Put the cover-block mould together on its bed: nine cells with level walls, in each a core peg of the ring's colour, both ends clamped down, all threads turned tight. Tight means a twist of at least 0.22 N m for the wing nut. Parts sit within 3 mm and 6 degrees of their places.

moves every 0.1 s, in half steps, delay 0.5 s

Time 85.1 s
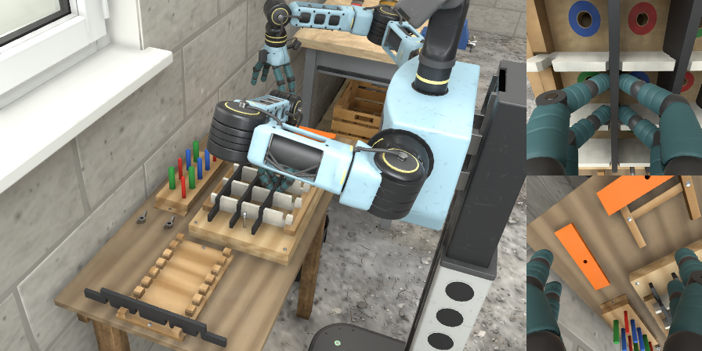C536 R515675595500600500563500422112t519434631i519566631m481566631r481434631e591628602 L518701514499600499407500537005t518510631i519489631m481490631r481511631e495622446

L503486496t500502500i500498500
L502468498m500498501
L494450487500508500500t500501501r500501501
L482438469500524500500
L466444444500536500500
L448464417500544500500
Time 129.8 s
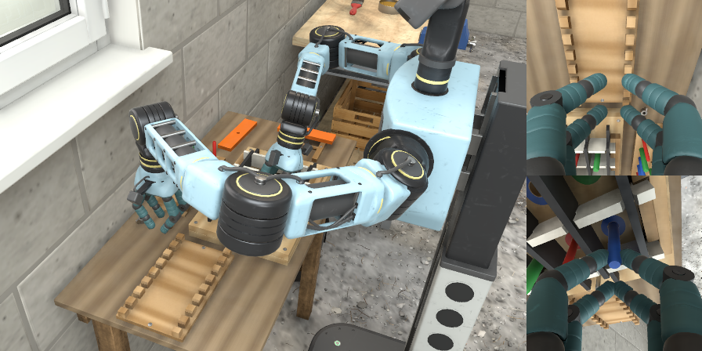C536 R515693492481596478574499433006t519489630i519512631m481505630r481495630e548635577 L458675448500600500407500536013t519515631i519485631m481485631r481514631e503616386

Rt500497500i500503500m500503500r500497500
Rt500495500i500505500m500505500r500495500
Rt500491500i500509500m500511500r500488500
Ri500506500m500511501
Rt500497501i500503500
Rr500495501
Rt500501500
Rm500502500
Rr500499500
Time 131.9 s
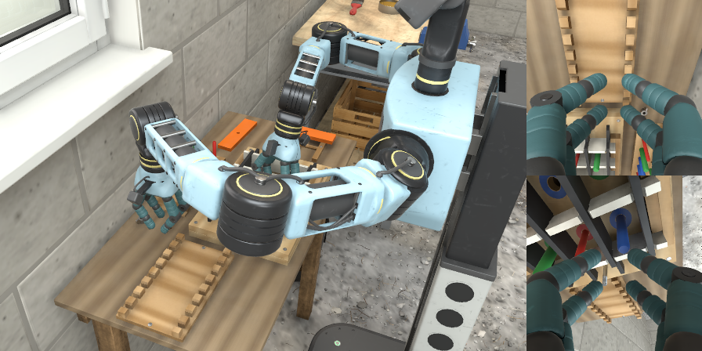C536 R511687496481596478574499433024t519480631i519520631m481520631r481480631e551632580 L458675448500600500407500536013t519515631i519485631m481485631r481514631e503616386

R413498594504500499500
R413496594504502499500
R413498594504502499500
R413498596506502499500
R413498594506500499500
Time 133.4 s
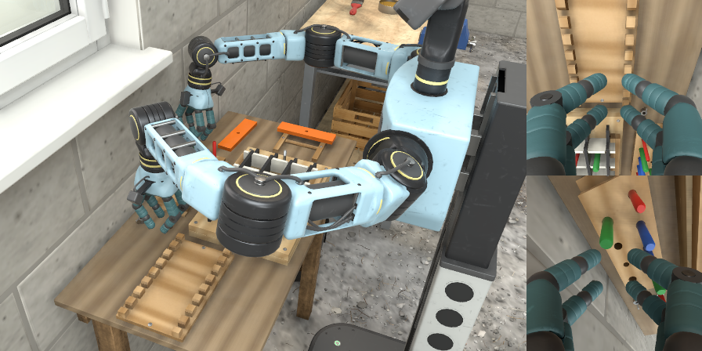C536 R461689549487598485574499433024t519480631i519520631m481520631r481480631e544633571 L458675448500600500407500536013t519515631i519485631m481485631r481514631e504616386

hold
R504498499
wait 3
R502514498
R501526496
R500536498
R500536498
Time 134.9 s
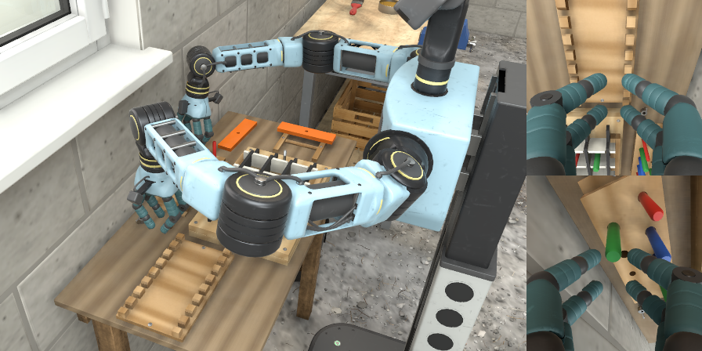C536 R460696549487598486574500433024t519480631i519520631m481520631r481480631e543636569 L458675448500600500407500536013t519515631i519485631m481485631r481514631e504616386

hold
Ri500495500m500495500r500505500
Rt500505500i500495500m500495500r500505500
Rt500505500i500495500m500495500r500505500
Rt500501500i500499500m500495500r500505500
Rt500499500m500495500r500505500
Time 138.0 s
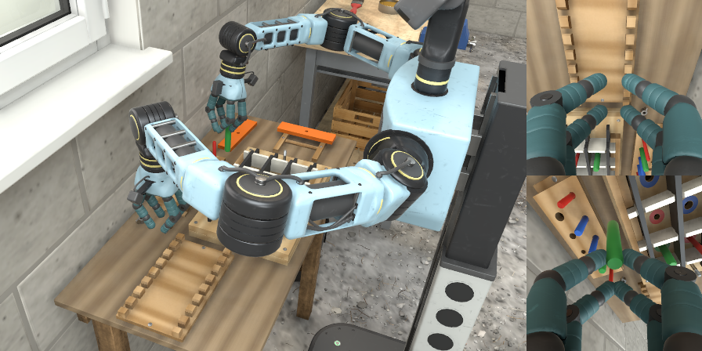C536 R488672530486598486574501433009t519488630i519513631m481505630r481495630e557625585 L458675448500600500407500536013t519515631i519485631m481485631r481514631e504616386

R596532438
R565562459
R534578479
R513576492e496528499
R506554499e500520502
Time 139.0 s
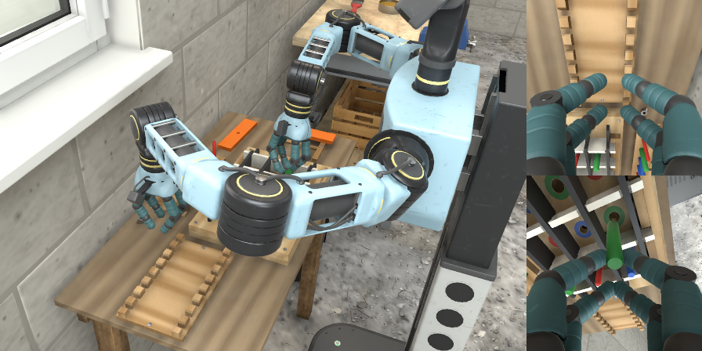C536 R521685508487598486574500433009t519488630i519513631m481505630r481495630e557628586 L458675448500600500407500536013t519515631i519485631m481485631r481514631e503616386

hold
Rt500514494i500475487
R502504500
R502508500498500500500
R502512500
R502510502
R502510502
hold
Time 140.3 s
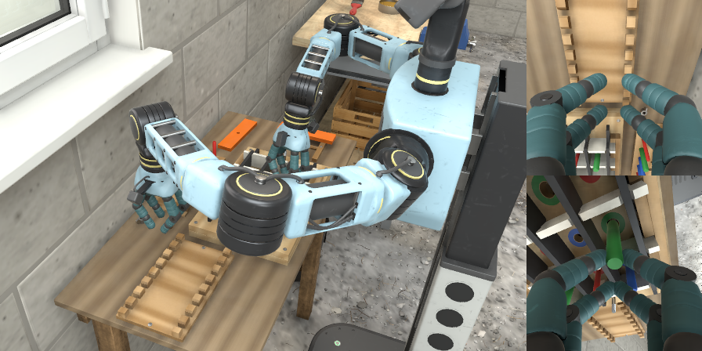C536 R521689508487598484574499433009t519488630i519513631m481505630r481495630e558630587 L458675448500600500407500536013t519515631i519485631m481485631r481514631e503616386

R502510500
R502512500
R502512500
R502512500
R502512500
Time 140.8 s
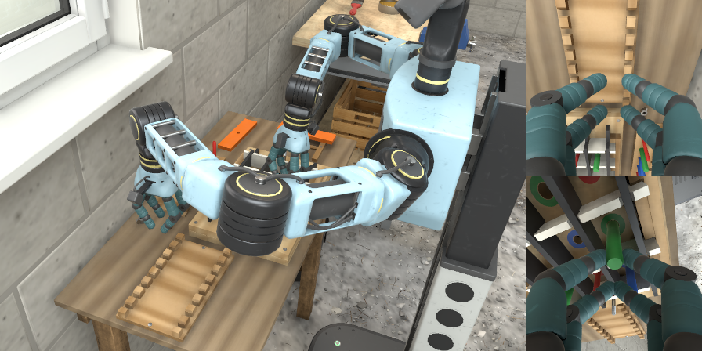C536 R521690508487598484574499433009t519488630i519513631m481505630r481495630e558631587 L458675448500600500407500536013t519515631i519485631m481485631r481514631e503616386

hold
hold
hold
hold
Rt500507498i500487495m500489495r500511495
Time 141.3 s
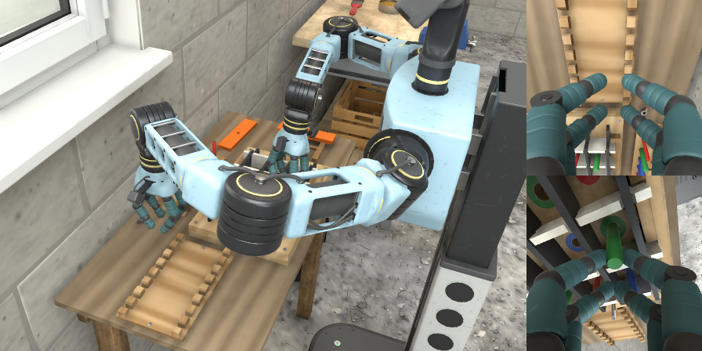C536 R521693508487598485574499433009t519488630i519513631m481505630r481495630e557632586 L458675448500600500407500536013t519515631i519485631m481485631r481514631e503616386

Rt500499500i500500499m500499500r500499500
Rt500498500i500502500m500502500r500498500
Rt500496500i500504500m500504500r500496500
Rt500494500i500506500m500511500r500490500
Rt500493500m500511500r500490500
Rt500498500i500502500
Rr500495500
hold
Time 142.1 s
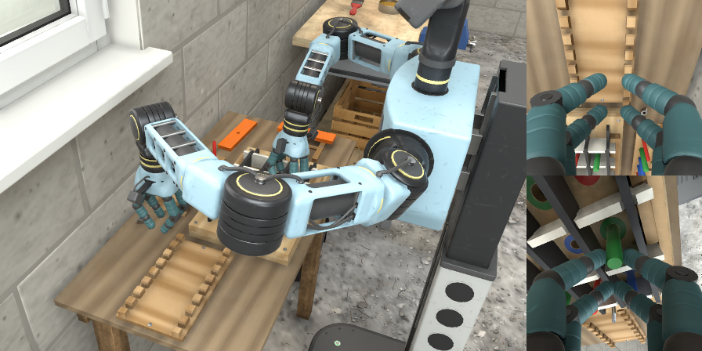C536 R521694508487598485574499433014t519485631i519515631m481507631r481492631e557632586 L458675448500600500407500536013t519515631i519485631m481485631r481514631e503616386

hold
R504492501
R504480501
R498468500
R490462500
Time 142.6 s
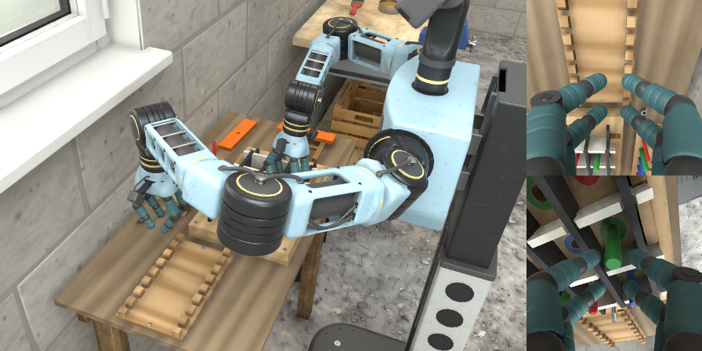C536 R521694508487598485574499433022t519481631i519519631m481518630r481482631e557632586 L458675448500600500407500536013t519515631i519485631m481485631r481514631e503616386

R467464501
R435476502498500502500
R405486502497500504500
R386494503495500505500
R380496502
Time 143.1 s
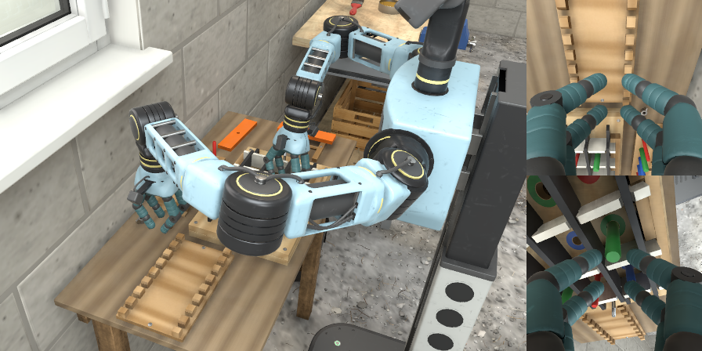C536 R521690508487598484574499433022t519481631i519519631m481518630r481481631e557630586 L458675448500600500407500536013t519515631i519485631m481485631r481514631e503616386

R378498504497500506500
R376496503497500508500
R376496503497500508500
R376496503497502508500
R376498503497502508500
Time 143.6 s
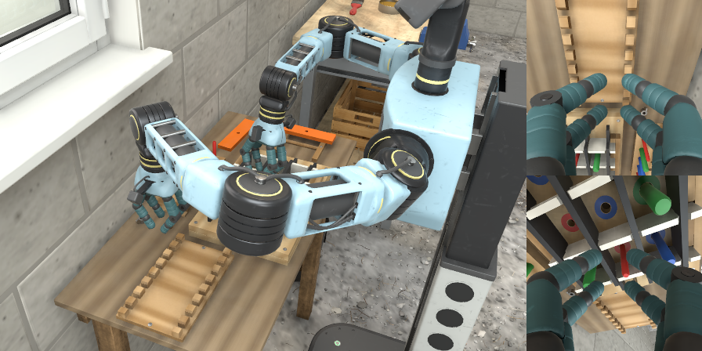C536 R502686508486598483574498433022t519481631i519519631m481518630r481481631e552630581 L458675448500600500407500536013t519515631i519485631m481485631r481514631e503616386

R380498504497502508500
R384500503497500508500
R405508502497500508500
R437520503
R467524503
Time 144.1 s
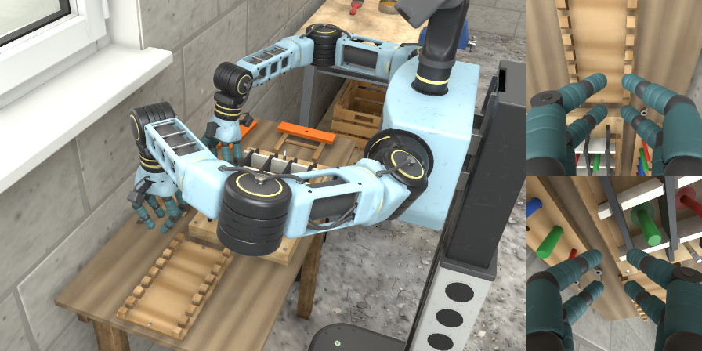C536 R475686508484597480574499433022t519481631i519519631m481518630r481481631e543632569 L458675448500600500407500536013t519515631i519485631m481485631r481514631e503616386

hold
hold
hold
hold
R504514503
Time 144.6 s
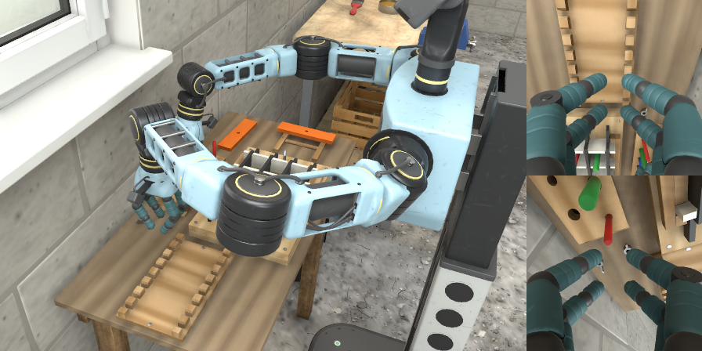C536 R457688508481596478574499433022t519481631i519519631m481518630r481481631e536634555 L458675448500600500407500536013t519515631i519485631m481485631r481514631e503616386

R506526503
R506536503
R504536503
R504524503
hold
R504502501
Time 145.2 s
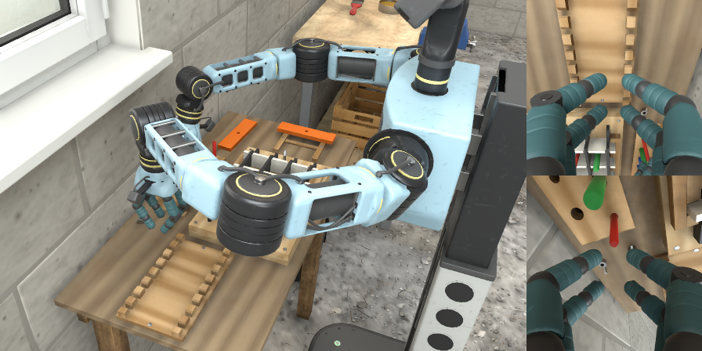C536 R456691508480596478574500433022t519481631i519519631m481518630r481481631e536635555 L458675448500600500407500536013t519515631i519485631m481485631r481514631e503616386

hold
hold
Rt500504500i500495500m500496500r500504500
hold
Ri500495500
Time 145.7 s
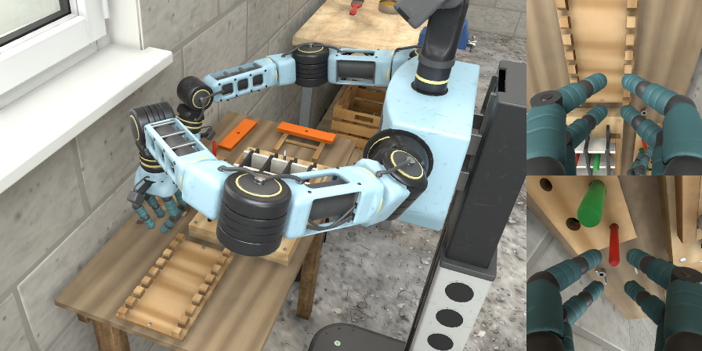C536 R457696509480596478574500433022t519481631i519519631m481518630r481481631e537638555 L458675448500600500407500536013t519515631i519485631m481485631r481514631e504616386

Rt500504500i500495500m500496500r500504500
Rt500504500i500495500r500504500
Ri500495500m500497500
Rt500504500i500495500m500496500r500504500
Rt500499501i500500499r500504501
Rt500499500i500500499m500496500
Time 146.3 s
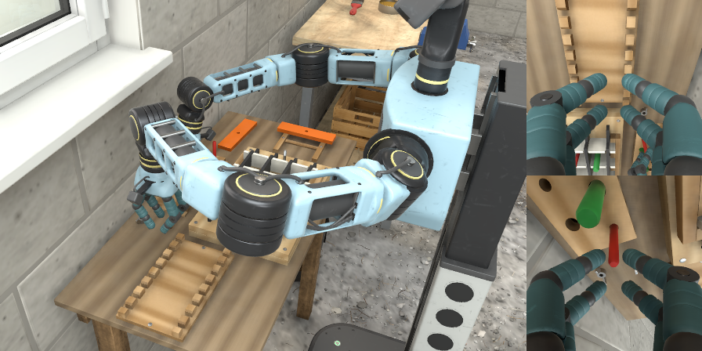C536 R457696509480596478574500433013t519485631i519515631m481515630r481485631e537638555 L458675448500600500407500536013t519515631i519485631m481485631r481514631e503616386

Rm500496501r500504501
Rr500505500
Rm500496500
Rt500504499i500495499m500496498r500506498
Rt500510497i500487495m500488494r500513493
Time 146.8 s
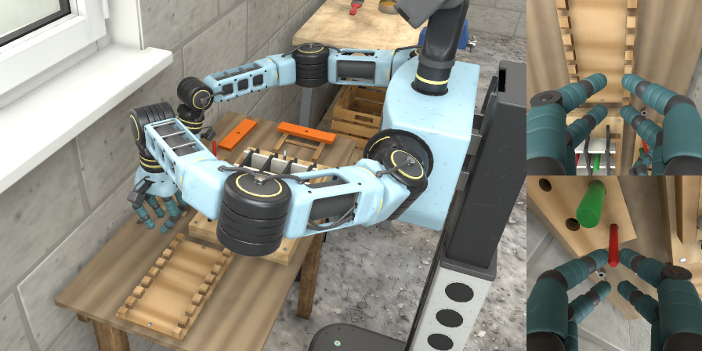C536 R457696509480596478574500433008t519487631i519512631m481510630r481490631e537638555 L458675448500600500407500536013t519515631i519485631m481485631r481514631e503616386

Rt500514494i500480490m500481489r500520488
Rt500513494i500480490m500481489r500520488
R504488503t500513494i500480490m500481489
R504472503
R502446502
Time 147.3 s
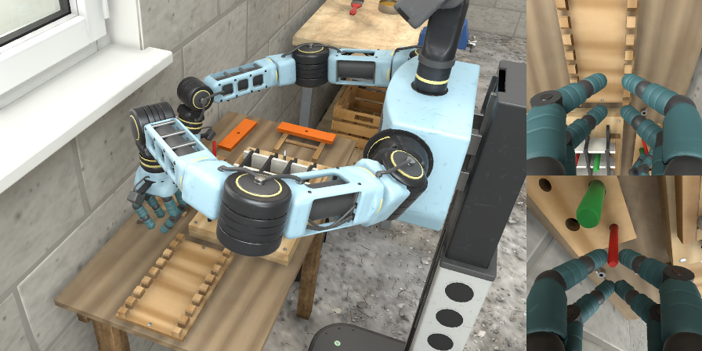C536 R457696509480596478574500433007t519488631i519511631m481507631r481494632e537638555 L458675448500600500407500536013t519515631i519485631m481485631r481514631e503616386

R502422500
R516410502
R537408508
R564428516
R593456524
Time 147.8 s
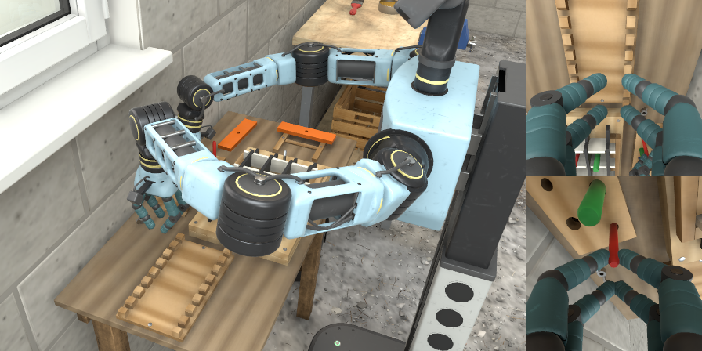C536 R457694509480596479574500433004t519490630i519510630m481506630r481495631e537636555 L458675448500600500407500536013t519515631i519485631m481485631r481514631e503616386

R613480529e556484598
R625494531
R629500530
R629502528
R611516525
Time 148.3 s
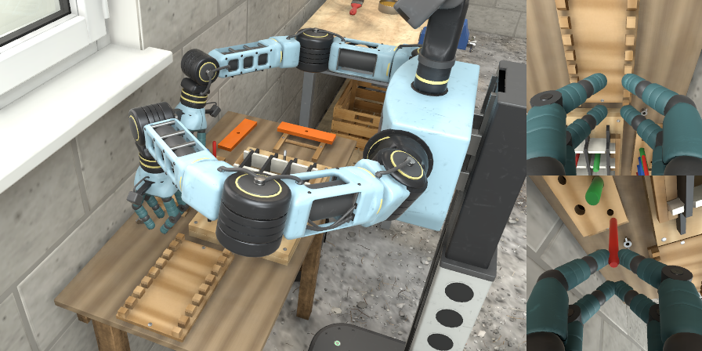C536 R463677510479595479574501432004t519490630i519510630m481506630r481495631e540628565 L458675448500600500407500536013t519515631i519485631m481485631r481514631e503616386

R580542518
R547560511
R523562506
R510546502
hold
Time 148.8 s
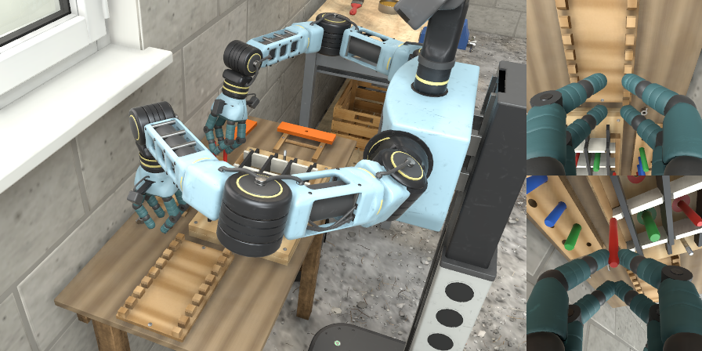C536 R488676516478595479574502432004t519490630i519510630m481506630r481495631e555627584 L458675448500600500407500536013t519515631i519485631m481485631r481514631e504616386

R504510501
hold
hold
hold
R502502500
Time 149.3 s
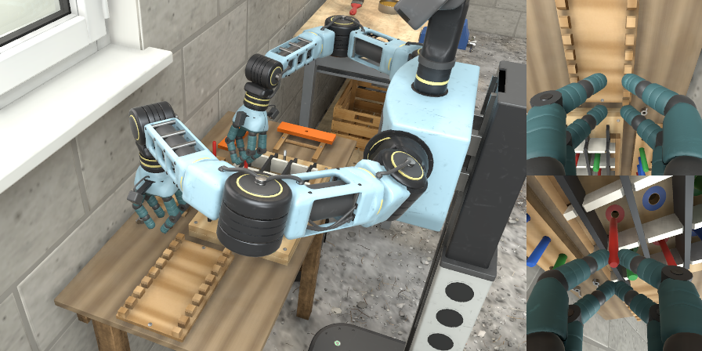C536 R495686518480596478574500433004t519490630i519510630m481506630r481495631e558632587 L458675448500600500407500536013t519515631i519485631m481485631r481514631e503616386

R502506498498500498500
R502510498
R502510498
R504510501t500512495i500479489
R504508501
R502506500
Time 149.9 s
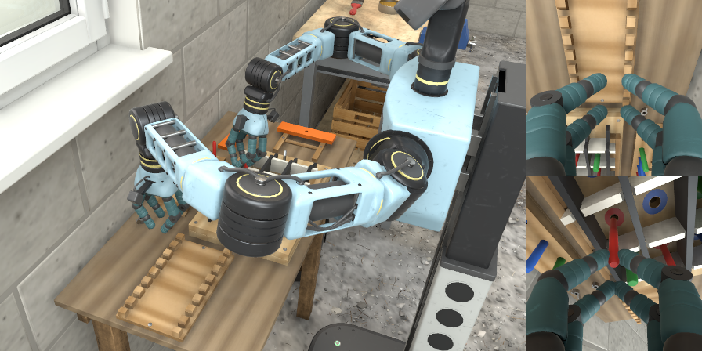C536 R495687518480596478574500433004t519490630i519510630m481506630r481495631e558632587 L458675448500600500407500536013t519515631i519485631m481485631r481514631e503616386

R502504500
hold
hold
R502504500
R502508500
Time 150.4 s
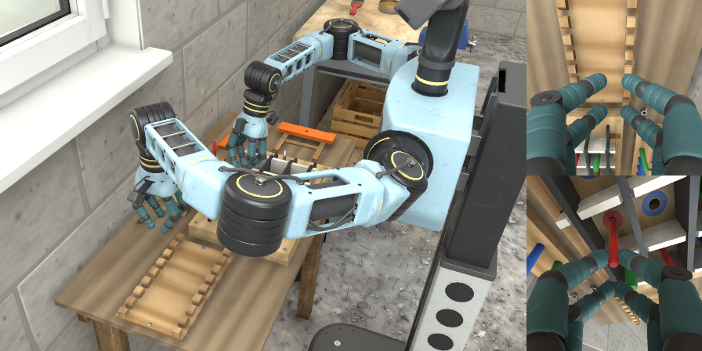C536 R496689518481596478574499433004t519490630i519510630m481506630r481495631e558633587 L458675448500600500407500536013t519515631i519485631m481485631r481514631e503616386

R502510500
R502512502
R504514501
R504514501
R504510501
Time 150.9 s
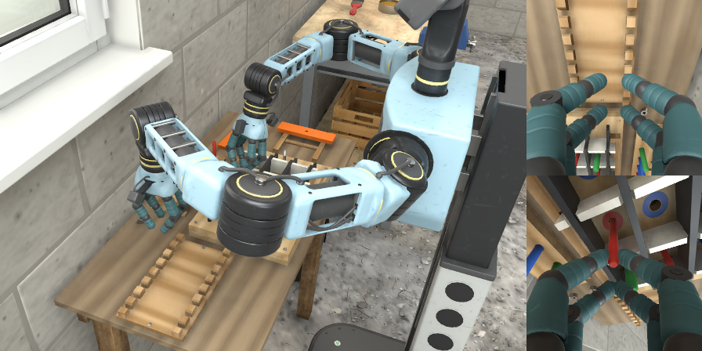C536 R495690518481596478574499433004t519489630i519510630m481506630r481495631e558634586 L458675448500600500407500536013t519515631i519485631m481485631r481514631e503616386

hold
hold
hold
Rt500506497i500489495m500490495r500510495
Rt500501500i500500499m500499500r500499500
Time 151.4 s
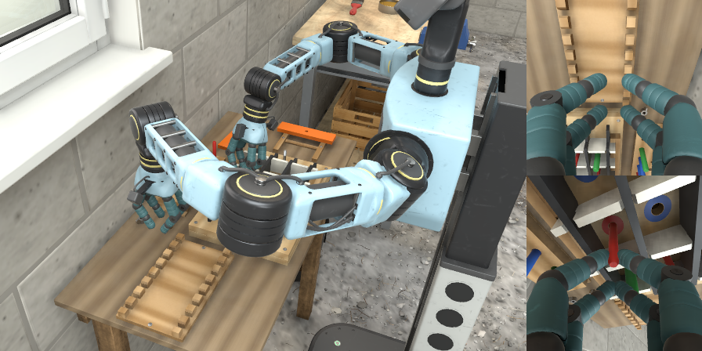C536 R496693518481596478574499433004t519489630i519510630m481506630r481495631e558635586 L458675448500600500407500536013t519515631i519485631m481485631r481514631e503616386

Rt500498500i500502500m500502500r500498500
Rt500496500i500504500m500504500r500496500
Rt500490500i500509500m500512500r500488500
Rt500490500i500510500m500512500r500488500
Rt500495500i500506500
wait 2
R502498500r500499500
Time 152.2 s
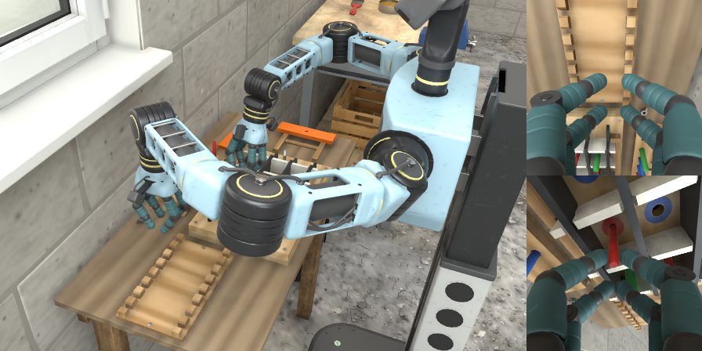C536 R496693518481596478574499433013t519485631i519514631m481510631r481490631e558635586 L458675448500600500407500536013t519515631i519485631m481485631r481514631e503616386

R502492500
R502480500
R496470501
R488462500502498498500
R464468500505498497500
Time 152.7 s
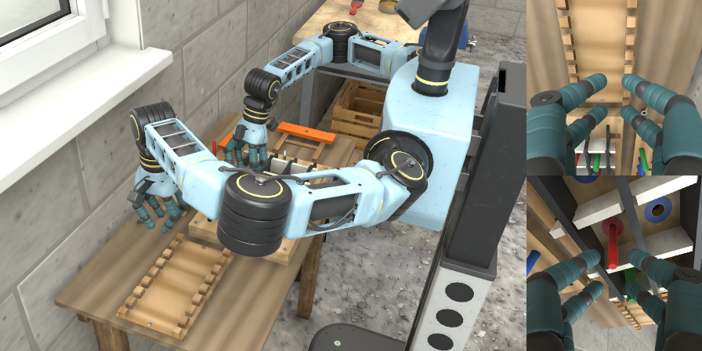C536 R496693518481596478574499433024t519480631i519520631m481520631r481481631e558635586 L458675448500600500407500536013t519515631i519485631m481485631r481514631e503616386

R429478501509500493500
R400490503512500490500
R382496502514500488500
R376498501514500490500
R380500502514500490500
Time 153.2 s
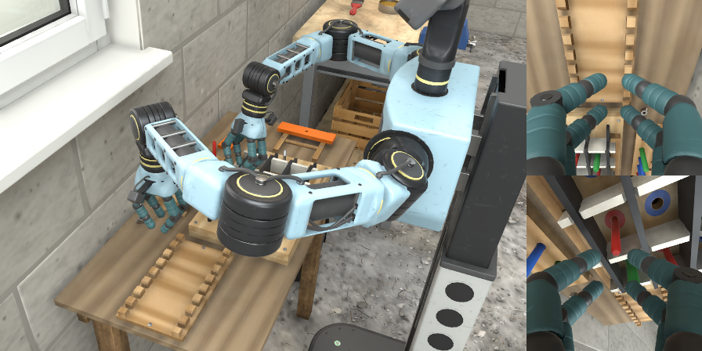C536 R493688518482596479574499433024t519480631i519520631m481520631r481480631e556633585 L458675448500600500407500536013t519515631i519485631m481485631r481514631e503616386

R403506501511500494500
R437520503509500497500
R467524503
hold
hold
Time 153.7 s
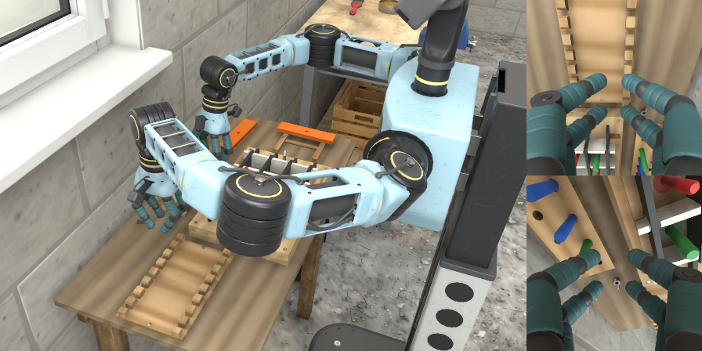C536 R469687519491599487574498433024t519480631i519520631m481520631r481480631e541631565 L458675448500600500407500536013t519515631i519485631m481485631r481514631e504616386

hold
hold
R500514498502502500500
R500526500
R500536500
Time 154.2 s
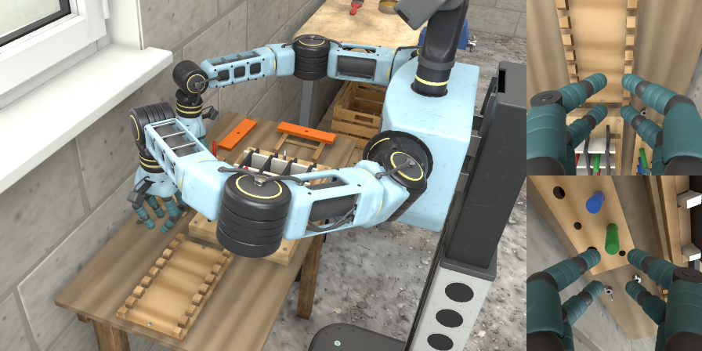C536 R461690519493599491575499433024t519480631i519520631m481520631r481480631e536632554 L458675448500600500407500536013t519515631i519485631m481485631r481514631e504616386

R502534500
R504524503
hold
hold
hold
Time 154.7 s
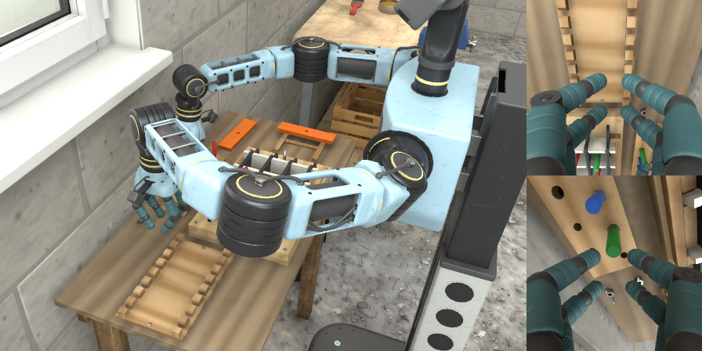C536 R460694519492599491574500433024t519480631i519520631m481520631r481480631e536634553 L458675448500600500407500536013t519515631i519485631m481485631r481514631e504616386

hold
Rt500504500i500496500m500496500r500505500
hold
Rm500496500r500505500
Rt500504500i500496500m500496500r500505500
Ri500496500m500496500r500505500
Rt500504500m500496500r500505500
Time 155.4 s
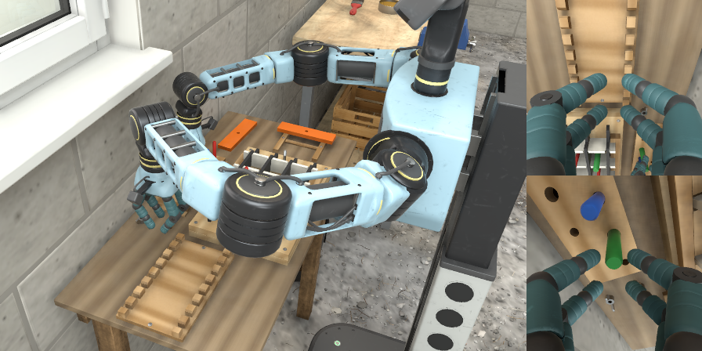C536 R460697519492599492574500433023t519480631i519520631m481519631r481481631e536636552 L458675448500600500407500536013t519515631i519485631m481485631r481514631e504616386

Rt500499500i500501500m500496500r500505500
Rm500496500r500505500
Rm500496500r500505500
Rm500496500r500505500
Rm500496500
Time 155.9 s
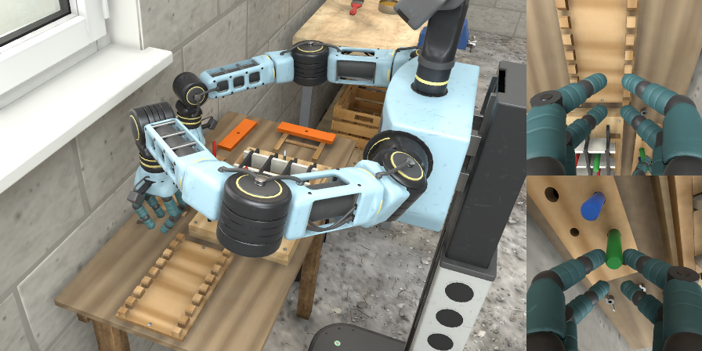C536 R460697519492599492574500433013t519485631i519515631m481513631r481488631e536636552 L458675448500600500407500536013t519515631i519485631m481485631r481514631e504616386

Rm500496500
Rt500502500i500497499m500497499r500504498
Rt500508497i500487495m500488494r500514493
Rt500504500i500496500m500496499r500502499
Rt500501500i500498500m500495498r500505498
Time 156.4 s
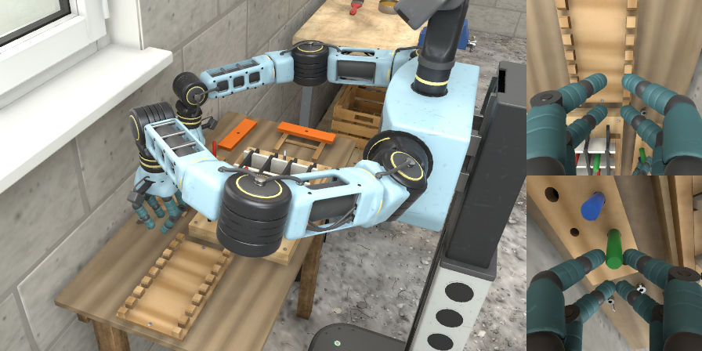C536 R460697519492599492574500433016t519484631i519516631m481508631r481494632e536636552 L458675448500600500407500536013t519515631i519485631m481485631r481514631e504616386

Rt500507497i500490496m500487494r500514493
Rt500513494i500480490m500478488r500522487
R502488500t500514493i500478489m500476486r500524485
R502468500t500513494i500478489
R504440501
R504414501
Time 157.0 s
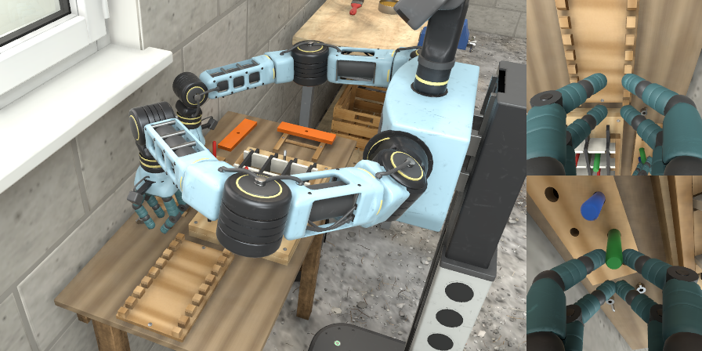C536 R460697519492599492574500433012t519486631i519515631m481507631r481495631e536635552 L458675448500600500407500536013t519515631i519485631m481485631r481514631e504616386

R508392501
R514378502
R538390506
R575422513
R608456521
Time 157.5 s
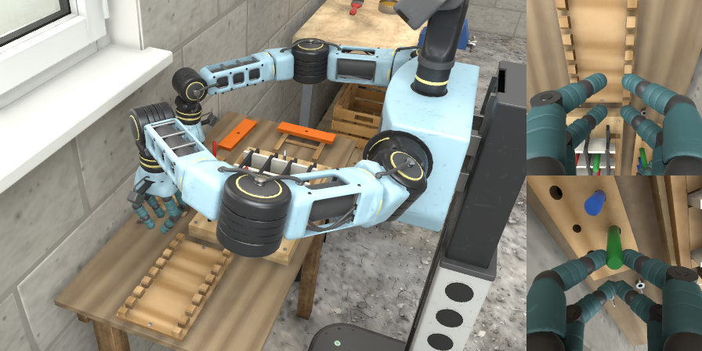C536 R460691519492599492574500433009t519488630i519513630m481506631r481496631e536632553 L458675448500600500407500536013t519515631i519485631m481485631r481514631e504616386

R630480526
R638494525
R640500523e573496594
R638502523
R638502523
